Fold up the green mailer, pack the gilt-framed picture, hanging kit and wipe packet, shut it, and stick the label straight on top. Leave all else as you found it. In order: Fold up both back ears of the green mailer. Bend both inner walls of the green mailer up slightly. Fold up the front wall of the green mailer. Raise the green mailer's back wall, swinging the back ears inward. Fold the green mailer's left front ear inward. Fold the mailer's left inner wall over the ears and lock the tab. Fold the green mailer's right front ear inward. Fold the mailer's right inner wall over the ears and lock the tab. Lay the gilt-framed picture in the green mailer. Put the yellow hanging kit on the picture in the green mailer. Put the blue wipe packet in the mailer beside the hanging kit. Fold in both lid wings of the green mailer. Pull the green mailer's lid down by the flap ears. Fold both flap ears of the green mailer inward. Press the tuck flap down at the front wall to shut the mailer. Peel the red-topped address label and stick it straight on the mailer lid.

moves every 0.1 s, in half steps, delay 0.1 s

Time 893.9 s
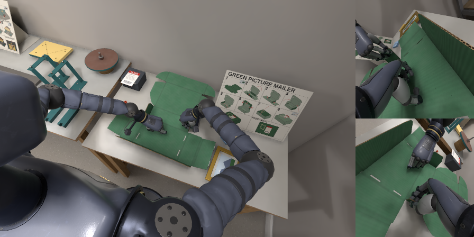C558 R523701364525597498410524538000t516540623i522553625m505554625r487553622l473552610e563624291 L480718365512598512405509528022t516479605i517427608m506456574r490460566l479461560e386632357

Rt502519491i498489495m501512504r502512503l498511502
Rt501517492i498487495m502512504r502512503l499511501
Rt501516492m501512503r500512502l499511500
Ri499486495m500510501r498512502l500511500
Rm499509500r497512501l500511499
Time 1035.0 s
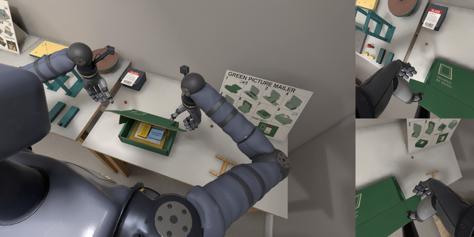C558 R507650344444582488580557517055t515512625i521582626m504582626r488582622l472584609e568615289 L432649369539582457554442439056t515488625i521418626m504418625r487418622l473415610e353620352

R498512484e509492489 L495512480e487494496
R494526467e515488478 L493526463500498500500e475486491
R492532457500498500500e515498474 L490532455e468480488
R490536455e510510472 L488534453e472488486
R488542455 L488540453e475502481
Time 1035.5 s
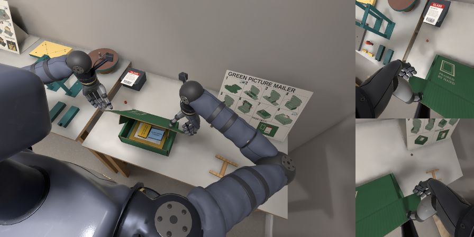C558 R506654338444582488580557518055t515512625i521582626m504582626r488583622l472584609e570613285 L430654362539582458555442440056t515488625i521418626m504418625r487418622l473415610e349617351

R488548455 L488546455
R488552457 L486552457
R487556459 L486556457
R489558463m499500500 L487556461
R490560467 L490558467
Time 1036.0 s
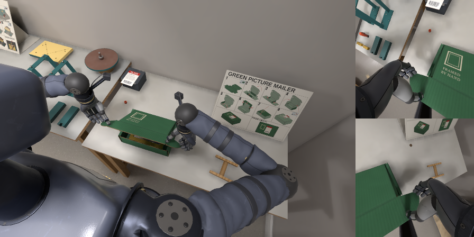C558 R503667327444582488580557518055t515512625i521582626m505582626r488583622l472584609e572619277 L427667351539582458555442440056t515488625i521418626m504418625r487418622l473415610e343620345

R492558473 L493558475
R493558479 L493558479
R496554484m500500499 L496554484
R496550488 L496550488m499500500
R497546492 L497546492
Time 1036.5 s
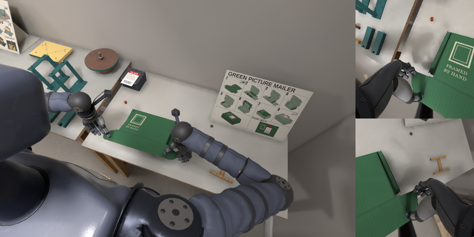C558 R501683320444582488580557518055t515512625i521582626m504582625r488583622l472584609e571625272 L425682344539582457555442440056t515488625i521418626m504418625r487418622l473415610e340625340

R497544494m500500501 L497544492
R499534496 L499534496
R500526498 L500526498m501500500
R498524500 L502524500i500501499
R496526503 L504526499
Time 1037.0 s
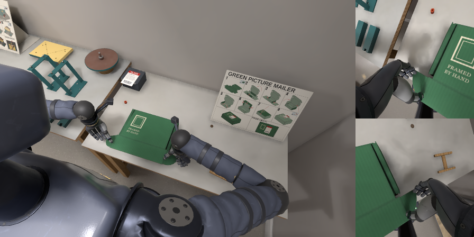C558 R501693319444582488580557518055t515512625i521582626m504582626r488583622l472584609e569629270 L425692343539582457555442440056t515489624i521418626m504418625r487418622l473415610e340629337

R492526503 L510526497
R486528504i501500500 L513528494
R485528506 L516526496
R483524506 L518524496
R491522505 L512522496i500500501
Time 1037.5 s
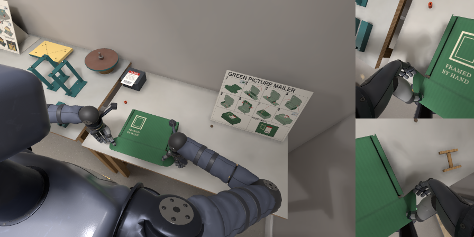C558 R498700320444582487580557518055t515512625i521582625m504582626r488583622l472584609e566633271 L427699342539582457555442440056t515489624i521418625m504418625r487418622l473415610e343633337

R496520503 L506520499
R500520502i500499500 L500518502
R500518500 L500518502
R498518502t502502500 L500516502t501499500
R498514502 L500512502i500501500
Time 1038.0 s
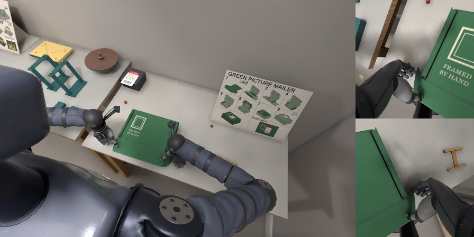C558 R497705321444582488580558518057t514510624i521582625m504582626r488583622l472584609e565636272 L429704342539582457555442440057t514490624i521418626m504418625r487418622l473415610e345636336

R498502500t503503500 L502500500t501495500i500502500m500501500r500505500l500506500
R496488499t503504500i499499500 L504488497t501491500i500504500m500502500
R494482501t503504500 L506480497
R492482501 L506482497t501493500i500504500m500503500r500503500l500502499
R490488503 L510488499t501493499i500504499m500503499r500504500l500503499
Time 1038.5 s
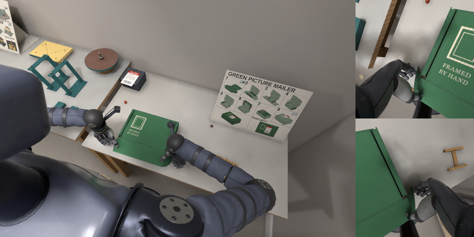C558 R496704321444582488580558518055t515512624i520582625m504582626r488583622l472584609e564636272 L429703341539582457555442440051t514486625i521420626m504419625r487422622l473421610e345636336

R489494506 L512494498i500504499m500503499r500504500l500503500
Rt499499500i501499499 L508496499t501497500i500504500m500503500r500504500l500503500
R498498500 Lt501500500
Rt499498500 L502500500r500502500l500502500
Rt499499500 Lm500502500r500502500l500502500
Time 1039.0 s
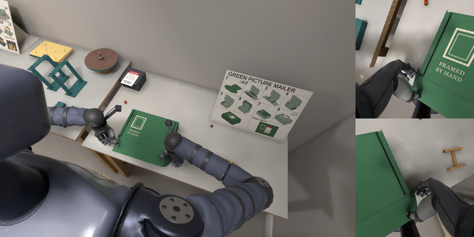C558 R494702321444582488580557518054t516513624i521582625m504582626r488583622l472584609e564636274 L431701341539582457555442440042t515480624i521423625m504424625r487428622l473426609e347637337

Ll500502500
Ri500498501
R498500498 L502500498
R494500497 L503500494t500501500
R489500495 L505500489
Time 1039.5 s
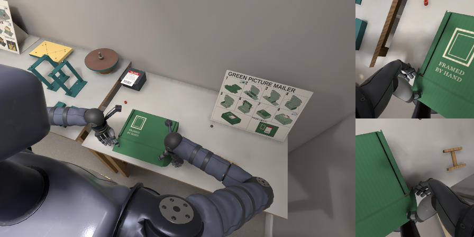C558 R494702321444582488580557518054t515512624i521582625m504582626r488583622l472584609e564636273 L431701341539582458555442440041t515480624i521424626m504426625r487430622l472428609e347637337

R489500493 L504500487
R491500495
L501500496
hold
hold
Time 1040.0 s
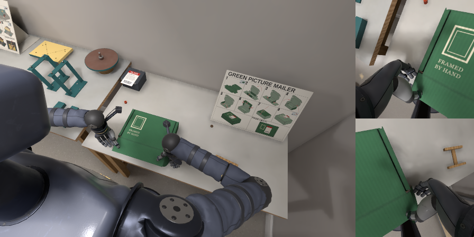C558 R492702320444582488580557518055t515512624i521582626m504582626r488583622l472584609e563637274 L432701339539582458555442440042t515482624i521424626m504426625r487430622l472428609e347637337

hold
hold
R498498498
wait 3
R498500498 L501500496i500501500
R496500499 L503500494i500501500
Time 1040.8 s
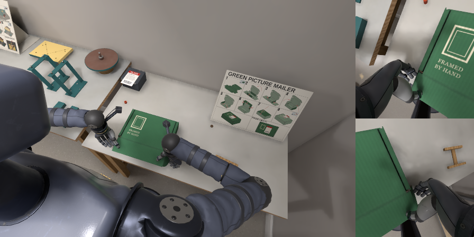C558 R492702320444582488580557518055t515512624i521582626m504582626r488583622l472584609e563637274 L432701339539582458555442440042t515482624i521423626m504426625r487430622l472428609e347637337

L503502494t500502500i500498500m500498500r500498500l500498500
Lt500503500i500497500m500497500r500497500l500497500
Lt500505500i500496500m500495500r500495500l500495500
Lt500507500i500494500m500493500r500489500l501492500
Li500494499m500494500r500489500l501491500
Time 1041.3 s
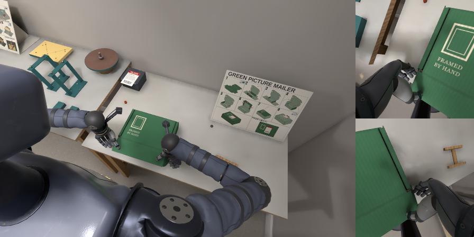C558 R492702320444582488580557518054t515512624i521582626m504582626r488583622l472584609e563638274 L432701338539582457555442440052t515486624i520418626m504420625r487423622l473422609e348638337

hold
Li501498500l500496500
Ri501499499 Ll499497500
hold
R496500501 L504500499i501501500
